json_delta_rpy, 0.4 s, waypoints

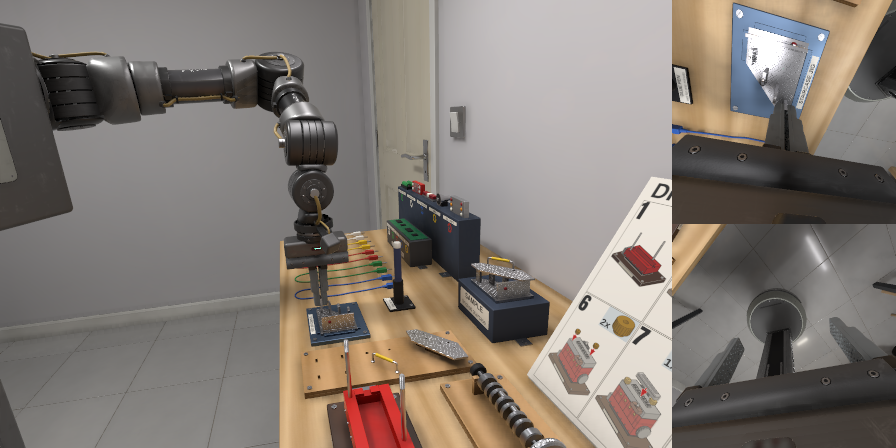R 355 -154 297, 0 0 -100, 0 -100 0, 110. L 464 353 31, 0 0 -100, -90 -44 0, 2. Base. Camera 721 -258 358, -32 91 -27, 95 31 -8

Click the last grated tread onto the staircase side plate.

{"right": {"position": {"x": -0.2, "y": 0.1, "z": 0.1}}, "left": {"position": {"x": -0.2, "y": -0.1, "z": -10.7}, "grip": 0.00}, "base": {"forward": -0.1, "left": 0.0, "turn_left": 0.0}}
